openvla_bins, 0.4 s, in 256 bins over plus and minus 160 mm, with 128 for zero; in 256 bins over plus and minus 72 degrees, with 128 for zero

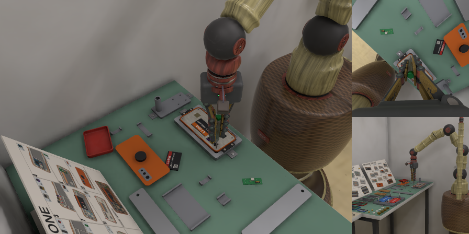R 109 36 826, 5 69 73, -100 2 4, 10. Base. Camera 1567, -4 -69 -72

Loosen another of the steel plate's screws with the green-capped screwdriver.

127 128 128 124 72 68 0 128 128 128
